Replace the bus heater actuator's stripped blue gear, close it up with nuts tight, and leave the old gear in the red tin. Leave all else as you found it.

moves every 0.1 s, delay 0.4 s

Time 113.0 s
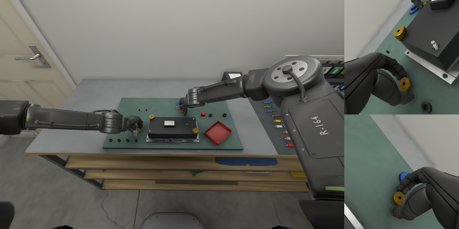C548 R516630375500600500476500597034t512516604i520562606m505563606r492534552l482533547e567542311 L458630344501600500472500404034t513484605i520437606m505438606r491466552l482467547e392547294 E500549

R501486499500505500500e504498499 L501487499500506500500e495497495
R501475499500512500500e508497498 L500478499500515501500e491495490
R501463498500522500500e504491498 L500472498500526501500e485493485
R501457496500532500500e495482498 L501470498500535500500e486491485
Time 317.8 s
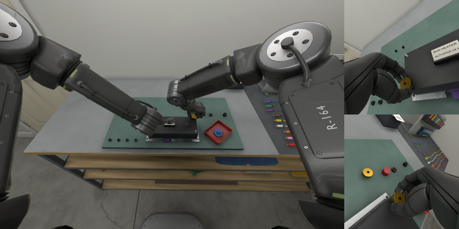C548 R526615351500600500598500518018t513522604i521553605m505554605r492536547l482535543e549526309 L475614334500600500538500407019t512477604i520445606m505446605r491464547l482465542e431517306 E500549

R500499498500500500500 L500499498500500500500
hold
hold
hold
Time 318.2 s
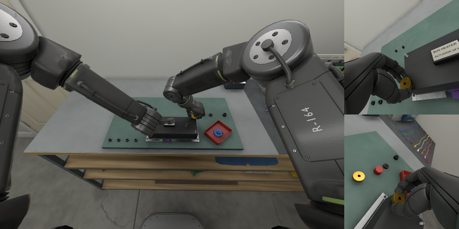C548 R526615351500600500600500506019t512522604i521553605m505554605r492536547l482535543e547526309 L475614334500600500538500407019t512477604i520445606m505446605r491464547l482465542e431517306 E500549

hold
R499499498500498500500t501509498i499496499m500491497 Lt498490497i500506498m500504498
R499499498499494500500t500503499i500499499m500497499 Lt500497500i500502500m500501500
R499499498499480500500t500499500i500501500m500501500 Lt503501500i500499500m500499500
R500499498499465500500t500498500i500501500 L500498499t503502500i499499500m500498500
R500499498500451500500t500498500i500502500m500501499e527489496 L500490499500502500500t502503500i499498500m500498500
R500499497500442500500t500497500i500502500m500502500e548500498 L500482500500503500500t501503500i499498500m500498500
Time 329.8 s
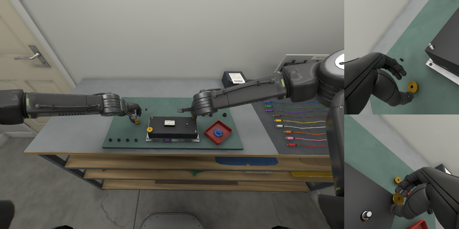C548 R526615352501600500512500599023t513520604i520555606m505555605r492534556l482533550e584533303 L456622357500600500472500404034t512484604i519438605m505437606r492467556l482467549e394545295 E500549

R501499499500527500500r500500498
R501499499500532500500r500500498l500500498e473498510
R500500499500535500500r500500498l500500498e462487510
R500499499500536500500e455478508
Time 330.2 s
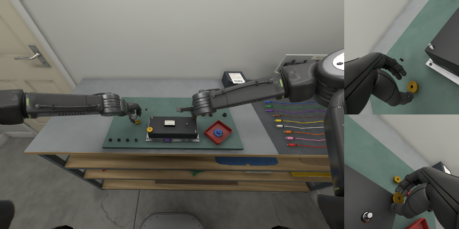C548 R526615352500600500518500598019t513522604i520554605m506555605r492534553l483533548e584533303 L456622357500600500472500404034t512484604i519438605m505437606r492467556l482467549e394545295 E500549

R500499499500537500500t505513497r500500498l500500498e455482507
R501499499500537499500
R501499498500537499500t508513497r500501498l500501498e464497505
R501499498500532499500e469497503
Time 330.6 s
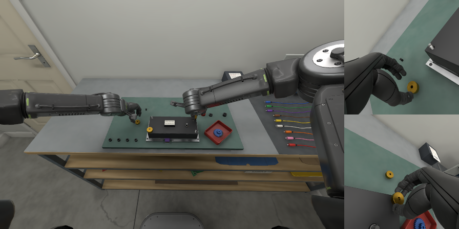C548 R526615352500600500552501585018t509523603i521553605m506554605r492533550l482533546e576533306 L456622357500600500472500404034t512484604i519438605m505437606r492467556l482467549e394545295 E500549

R500499498501524500500t511514497i498494498m499492497e473495501
R500499499501518500500e480498501
R500499499500514500500r499501499l500501499
R501499499500513500500e489502501
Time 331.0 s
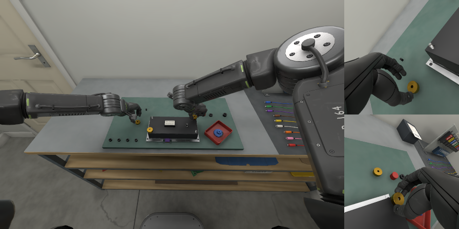C548 R526615351500600499585500552018t508523603i521553605m506554605r492534548l482534543e560528309 L456622357500600500472500404034t512484604i519438605m505437606r492467556l482467549e394545295 E500549

R501499499500512500500
R501499498500512500500t501512497r500501500e489502501
R501499497500512500500
R501499498500498500500
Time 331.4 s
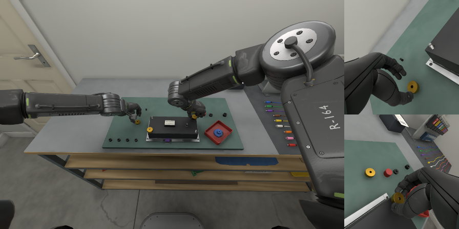C548 R526615352500600500593500537018t515523604i521553605m505555605r492535547l482535543e556527309 L456622356500600500472500404034t512484604i519438605m505437606r492467556l482467549e394545295 E500549

hold
hold
Rt500512496m499490496
hold
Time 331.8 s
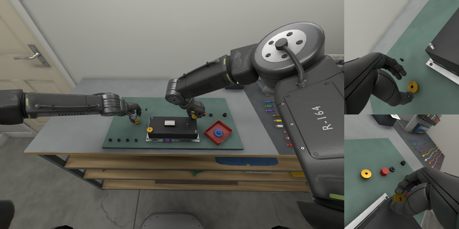C548 R526615352500600500597500524017t515524604i520552605m505556605r492536547l482535542e553527309 L456622356500600500472500404034t512484604i519438605m505437606r492467556l482467549e394545294 E500549

R501499499500500500500
hold
R501499498
hold
Rt500510497i499496499m500493497
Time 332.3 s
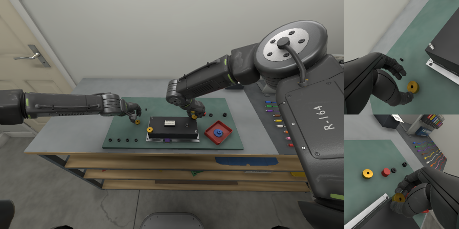C548 R526615352500600500596500530017t515524604i520552605m505555605r492536547l482535542e553527309 L456622356500600500472500404034t512484604i519438605m505437606r492467556l482467549e394545294 E500549

Rt500504499i500499500m500497499
Rt500499500i500501500m500501500
Rt500499500i500501500m500501500
Rt500498500i500502500m500502500
Rt500498500i500502500m500502500
Rt500495500i500506500m500505500r500500501l500500501
Rt499495500i499508500r500500503l500499503
Rm501503500r500499503l501498503
Rr500498505l500499503
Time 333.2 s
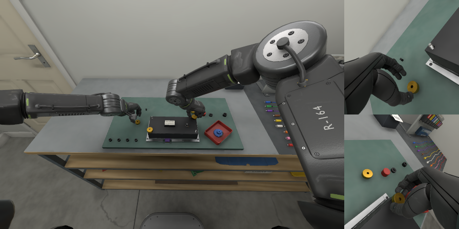C548 R526615352500600500596500529022t514522604i521554605m504558605r492536547l482535542e553527309 L456622356500600500472500404034t512484604i519438605m505437606r492467556l482467549e394545295 E500549

Rt499499500r500499504
Rr500500503l500500501
R501498499r500500502l500500501
R501490499500496500500r500500502l500500501
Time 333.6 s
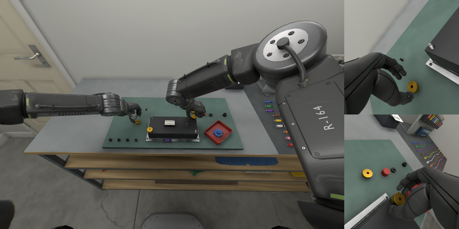C548 R526615352500600500596500530033t514517604i520562605m505562605r492535550l482533545e553527309 L456622357500600500472500404034t512484604i519438605m505437606r492467556l482467549e394545295 E500549

R501481500500490500500l500500501
R502476506500478500500l500500501
R503477514500468500500l501500501
R504483525500460501500l501500501
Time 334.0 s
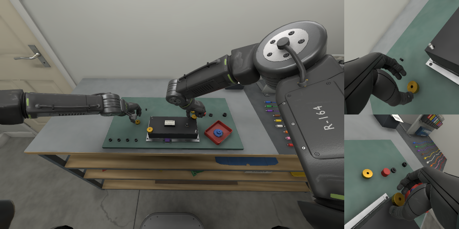C548 R526614352500600500595500530033t513516604i520563605m505562605r492534554l481533547e553526309 L456622357500600500472500404034t512484604i519438605m505437606r492467556l482467549e394545295 E500549

R505491534500457501500l500500501e532505498
R505498538500456500500l500500501e538520501
R505504538501456500500l500500501e543532502
R505511532501456500500e544541501
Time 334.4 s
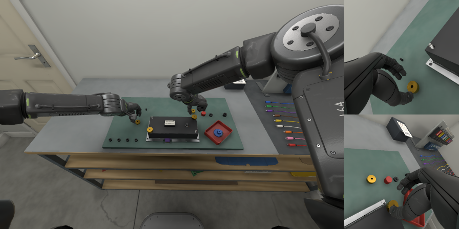C548 R526607357500600500581500559034t513516604i520563605m505562605r492534555l482533548e559521307 L456622357500600500472500404034t512484604i519438605m505437606r492467556l482467549e394545295 E500549

R505518525501456501500
R505527517501456501500
R503533510501457501500e526536497
R502533504501462501500e521534497
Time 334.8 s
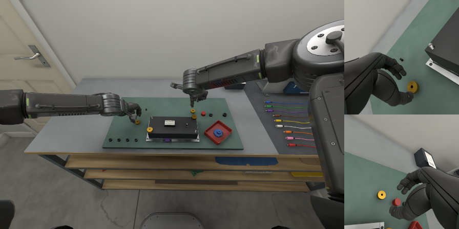C548 R527607368500600499547501588034t513516604i520563605m505562605r492534555l482533549e569525306 L456622357500600500472500404034t512484604i519438605m505437606r492467556l482467549e394545295 E500549

R501528501501470501500e513525498
R501518499501481501500e506514499
Re502508500
hold
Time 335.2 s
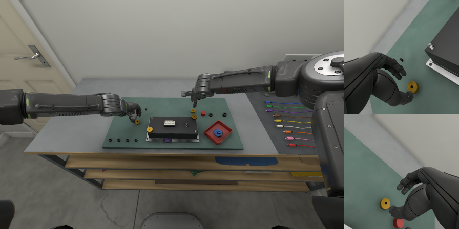C548 R528617374500600499493501600034t513516604i520563605m505562605r492534555l482533549e582540305 L456622357500600500472500404034t512484604i519438605m505437606r492467556l482467549e394545295 E500549

hold
hold
hold
hold
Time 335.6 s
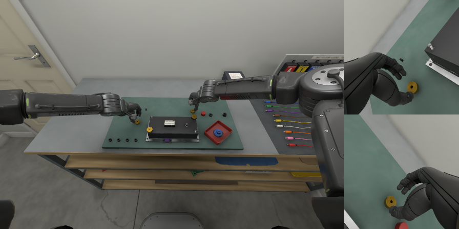C548 R528622374500600500477500597034t513516604i520563605m505562605r492534555l482533549e583543305 L456622357500600500472500404034t512484604i519438605m505437606r492467556l482467549e394545295 E500549

R500500499
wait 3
R500508498 L501508498
R500517498 L501516498
R500521499 L501520498
R500519499 L500518499
R500512499 L500512499
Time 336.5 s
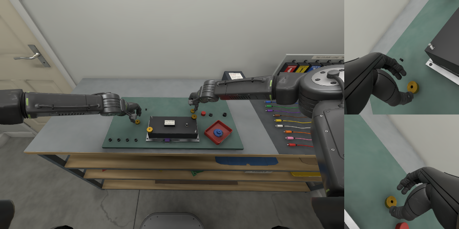C548 R528622374500600500477500597034t513516604i520563605m505562605r492534555l482533549e584544305 L456622357500600500472500404034t512484604i519438605m505437606r492467556l482467549e394545295 E500549

hold
hold
Rt500502500i500498500m500497500 Lt500498500i500502500m500503499
Rt500504500i500496500m500495500 Lt500496500i500504500m500506499
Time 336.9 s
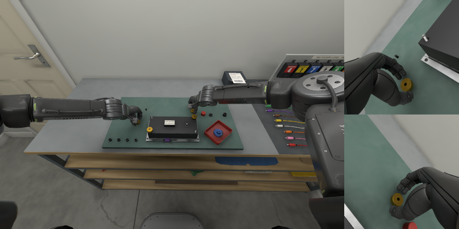C548 R528629374500600500477500597034t513516604i520563605m505562605r492534555l482533549e583548305 L456629356500600500472500404034t512484604i519438605m505437606r492467556l482467549e394549295 E500549

Ri500496500m500495500 Li500504500m500505500
Rt500504500i500496500m500495500 Lt500496500i500504500m500504500
Ri500496500m500495500 Li500504500m500504500
Rt500503500i500496500m500495500 Lt500497500i500504500m500505500
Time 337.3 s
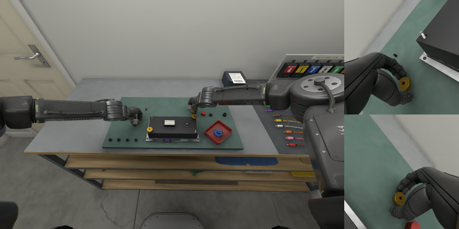C548 R528629374500600500477500597032t513517604i520562605m505561605r492534555l482533549e582549306 L456629356500600500472500404032t512483604i519439605m505438605r492467556l482467549e394549296 E500549

Rt499498500i500496500m500500499 Lt500497500i500504500
Ri500496500m500501499 Lt500501500i500505500m500499500
Ri500496500 Lt501497499i500501499m500501499
Ri500496500 Lt501491498i500502499m500504498r500499498l501500499
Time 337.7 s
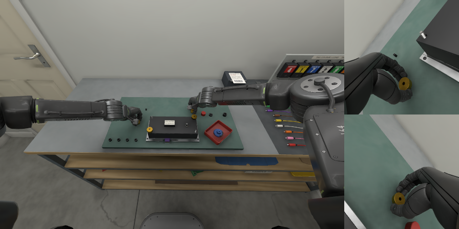C548 R528629374500600500477500597023t513520604i520557605m505556606r492534555l482533549e582549306 L456629356500600500472500404023t512479604i520444605m505444605r492467556l482467549e395549296 E500549

Ri500495500 Lt501488497i500503498m500506498r500500497l501500498
Rt501504500i500499500m500499500 Lt501491498i499503499m500504499
Rt501509499i499498499m500497499r500500498l500500499 Lt501491498i499504499m500505499r500500498l500500498
Rt501508499l500500498 Lr500500498l500500498
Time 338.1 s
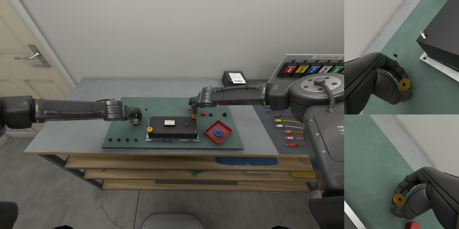C548 R528629374500600500477500597023t512518604i520552605m505556605r492534555l482533549e582549306 L456629356500600500472500404022t512480604i520446605m505445605r492467556l482467549e394549296 E500549

Rt500507499i499496499m500496499r500500498 Lm500505498r500500498
Rt500507498i500495498r500500498l501500498 Lt500491498r500500498l500500498
Rt500509498i500494498m500495499r500500498l501501498
Rt501510498r500500498 Lt500490498r500500498l500499498
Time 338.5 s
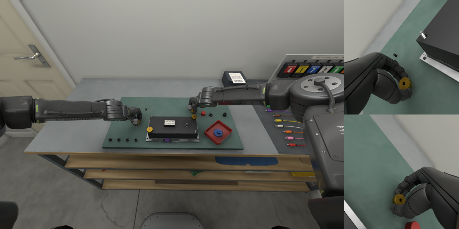C548 R528629374500600500477500597019t513521604i519551605m505555605r492534554l482533548e582549306 L456629356500600500472500404020t513478604i520445605m505446605r492466552l482467547e394549296 E500549

Rt501511498m500494499r500500498l500500498
Rm499494498r500500498l500500498 Li499505499r500499498
Rr500500498 Lm500506498l500499499
Rt501511497r500500498l500500498 Lt500489497
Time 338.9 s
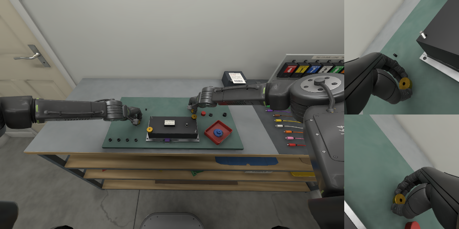C548 R528629374500600500477500597018t512521604i520550605m506555605r492534552l482534546e583549306 L456629356500600500472500404020t513478604i520445605m505446605r492466550l482467545e395549296 E500549

Rr500501498l500501499 Lr500499499
Rl500501499 L500499499
hold
Lr499499499
Lt501488497
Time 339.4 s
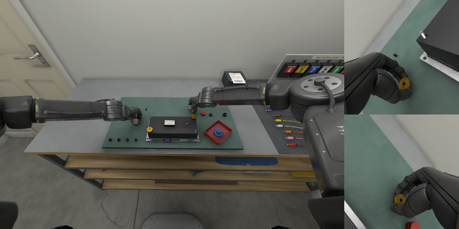C548 R528629374500600500477500597017t513522604i520549605m505554605r492534549l482534544e582549306 L456629356500600500472500404019t513478604i519446605m506446605r492466548l482465543e395549296 E500549

Rr500501499
hold
Li500506498m499507497
R501493499500496500500 L500495499500497500500t501487496
R501482499500489500500e506492497 L500487499500492500500
R501469498500478500500e512487494 L500478499500483500500
R500460497500468500500e515486492 L501472499500474500500
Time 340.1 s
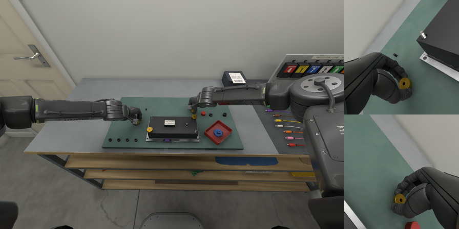C548 R528629374500600500477500597017t513522604i520549605m505555605r492536547l482535543e582549306 L456629356500600500472500404019t513477604i520446605m505446605r491464547l482465543e394549296 E500549

R500458495500461500500t500511497m500493497e516491491 L501469499500468500500
R499460492501457500500t500513497i499495499m500492497e516501491 L502469498500465500500
R499467484501455501500t500514496i498494498e516512491 L503471498500463501500e519485515
R498474476500454501500e515517492 L506474498500463501500e530476520
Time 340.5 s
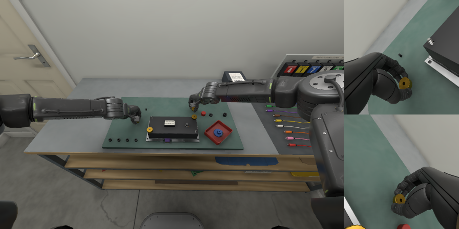C548 R529622373500600499458501591017t513522604i520549605m505555605r492536547l482535543e586545304 L456624356500600500488500401019t513477604i520446605m505446605r491464547l482465543e395547296 E500549

R498483466500454501500e513518493 L510477498500463501500e539468523
R498491459500454501500m500491496e510517494 L513481497500463501500e547463523
R498496454500454501500e508515495 L517485496500463501500e555463522
R497498452499455500500 L520488496500462501500e561466520
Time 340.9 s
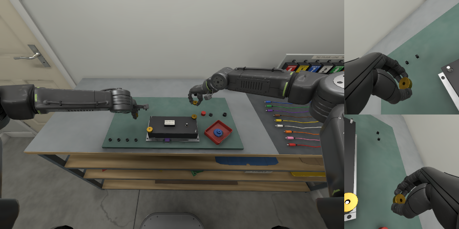C548 R528611371501600500423501564017t512522604i520549605m505554605r492536547l482535543e590545301 L456615356501600499524499403019t513477604i520446605m505446605r491464547l482465543e398545298 E500549

R496499451499455500500 L524492496501462501500e566471517
R496500451499455500500e498505502 L527495496501462501500e570474513
R497500452499455500500e495503503 L529497495501463501500e571480509
R497500452499456500500e493502504 L529498495500464500500e569486505
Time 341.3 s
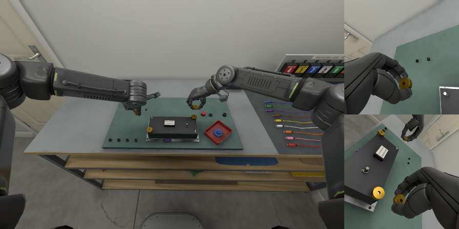C548 R527608358500600501401500517017t511522604i519549605m505554605r492536547l482535543e595550298 L461610355500600499562499421019t513477604i520446605m505446605r491464547l482465543e411533305 E500549

R497502458499460499500e491499506 L525500495500467500500e561493502
R497506469499466499500e487495509 L518505496500471500500e549501501
R498507481499475499500e486492509 L510506497500479500500e535503500
R498505490 L504505498500488500500e518505501
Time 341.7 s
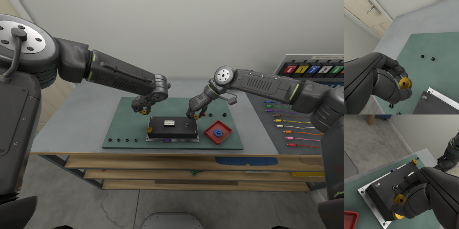C548 R525608342500600501406500466017t511522604i519549605m505554605r492536547l482535543e595551298 L469608354500600500589500455019t513477604i520446605m505446605r491464547l482465543e434524309 E500549

Le507504501
hold
R500500498t502515496i500496499
hold
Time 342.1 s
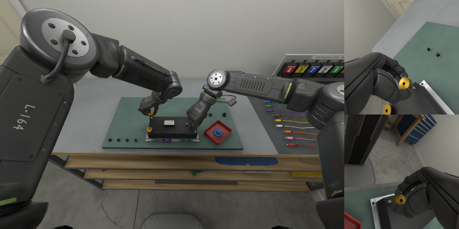C548 R524610333500600501425500434017t511522604i519549605m505554605r492536547l482535543e592550300 L475610353500600500599500485019t513477604i520446605m505446605r491464547l482465543e451522310 E500549

hold
hold
L498499499
R498499499
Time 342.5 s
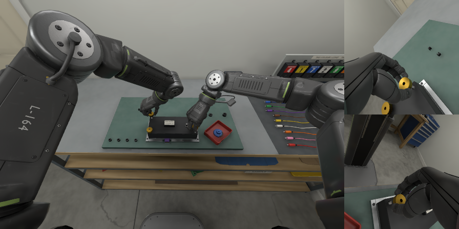C548 R525610332500600501427500432017t512522604i520549605m505554605r492536547l482535543e592549300 L476610353500600500599500488019t513477604i520446605m505446605r491464547l482465543e453523310 E500549

hold
hold
R499500499500499500500
hold
hold
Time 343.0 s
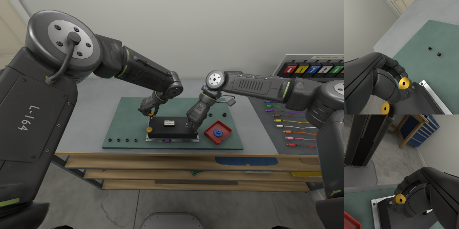C548 R525610332500600500427500432017t512522604i520549605m505554605r492536547l482535543e592549300 L475610353500600500599500488019t513477604i520446605m505446605r491464547l482465543e453523309 E500549

R500499498 L499500499
R501500497 L499501499
R503501496 L500502499
R503502496 L501503499
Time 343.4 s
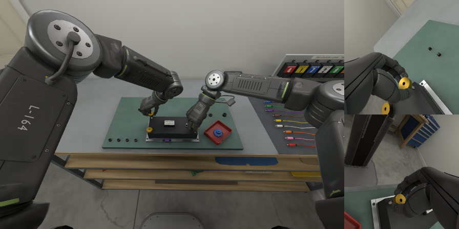C548 R524610332500600500427500431017t512522604i520549605m505554605r492536547l482535543e591550301 L475610353500600500599500488019t513477604i520446605m505446605r491464547l482465543e452523309 E500549

R502503497 L500504499
R500503498 L500504499
R499503499 L499503499
R499502499 L499503499
R500502499 L499502499t500487496i498507498
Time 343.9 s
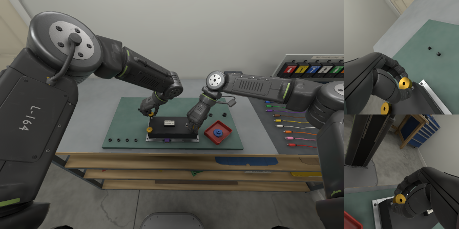C548 R525611331500600500427500431017t512522604i520549605m505554605r492536547l482535543e592550300 L476611353500600500599500488019t513477604i520446605m505446605r491464547l482465543e453524310 E500549

R500502499 L499502499
R500503499 L499502499
R499503499 L499503499
R499503499 L499503499
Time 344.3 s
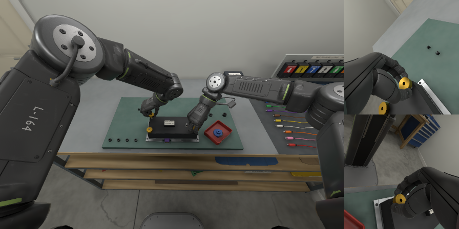C548 R525612331500600500427500431017t512522604i520549605m505554605r492536547l482535543e592550300 L476612353500600500599500488019t513477604i520446605m505446605r491464547l482465543e453524310 E500549

R499503498 L499503499
hold
hold
hold
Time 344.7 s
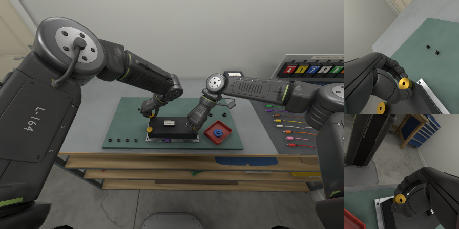C548 R525613331500600500427500431017t512522604i520549605m505554605r492536547l482535543e592551300 L476614353500600500599500488019t512477604i519446605m505446605r491464547l482465543e453525310 E500549

R499499499500502500500 L500499499501501499500
R499499499500507500500 L500499499501505499500
R499500498500520500500e511497493 L500499499501518499500
R498500498500535500500 L500500499500533500500
R498500498500549500500 L500500498500547500500e469493498
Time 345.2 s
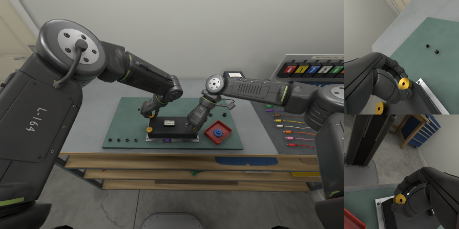C548 R525614331500600500427500431017t512522604i520549605m505554605r492536547l482535543e592552300 L476614353500600500599500488019t512477604i519446605m505446605r491464547l482465543e453526310 E500549

R497499498500558500500e528485477 L500500498500555500500e452503500
R497499498500561500500 L501500498500558500500e438513500
R496499499501560501500 L501500498500557500500e439514497
R497499499501556501500e506469491 L501500498500554500500e438520494
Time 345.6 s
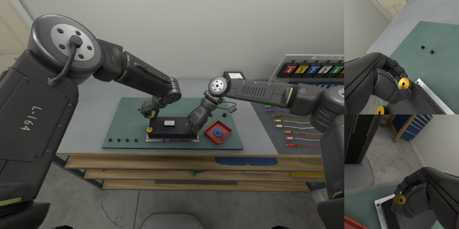C548 R525615331500600500415500447017t512522604i520549605m505554605r492536547l482535543e596551298 L476615353500600501596500471019t512477604i519446605m505446605r491464547l482465543e452524310 E500549

R497499498500551502500e506489493 L501499498500550499500e439527491
R497499498500550502500e507512495 L501500498500548499500e441530488
R497500499500554501500 L501500498501551499500e445527484
R498499501502560501500 L501499497501556499500
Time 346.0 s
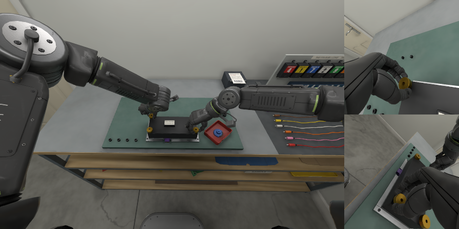C548 R525614331502600500402502520016t511523604i520549605m505555605r492536547l482535543e604541290 L476614353500600500552500415019t513477604i519446605m505446605r491464547l482465543e430526310 E500549

R499498503502564501500t501510497m500488496e483521517 L500499497501559500500e459515481
R500498504502564501500t500509497i499497499m500489496e471511525 L500500497500560500500e471510485
R500499503502558500500e462495530 L500500497500554499500e483507491
R501499501502552499500e455481531 L500500498501548499500
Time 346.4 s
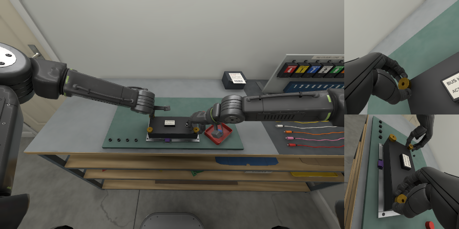C548 R524614331501600498430503571012t512526603i520546604m505556605r492536547l482535543e605545289 L477614353500600500496500400019t511477604i519446605m504445605r491464547l482465543e411534305 E500549

R501499500501548499500e449467529 L501499499501544499500t502489497m501509496e492517498
R502499500501549499500i500499499m499488495e438452526 L501499499501545499500
R503499500500552499500e430444520 L500499498500548499500
R504499500500556499500m499488496e426449514 L500499497500554499500t501487497i499506498m500507498
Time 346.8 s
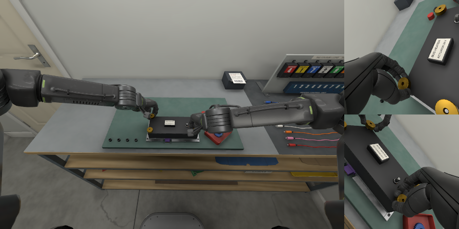C548 R523614332499600498486501599012t513526603i519545604m506556605r492536547l482535543e599547295 L476614352499600499440499420019t511476603i519446605m504445605r491464547l482465543e404536301 E500549

R505498500500560499500t499506498m499489496e428461508 L500499497500558499500
R505498499500563499500t498506498e435471503 L500499496499561499500
R505499498500564499500m498486495e444482501 L501500496499561499500
R504499496500558499500t496507498e456489499 L501499496499555499500
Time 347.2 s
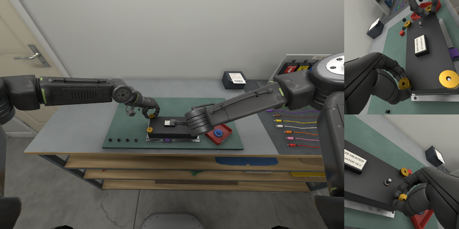C548 R523614333499600500541501591009t513529603i519545603m506557605r492536547l482535543e580534305 L476614353499600500408499460019t513477604i519446605m506446604r491464547l482465543e402543300 E500549

R502498495499547500500e469496499 L501499496499545499500e541503519
R501499494499531500500e481500500 L501499496499530500500e531497514
hold
R499499494
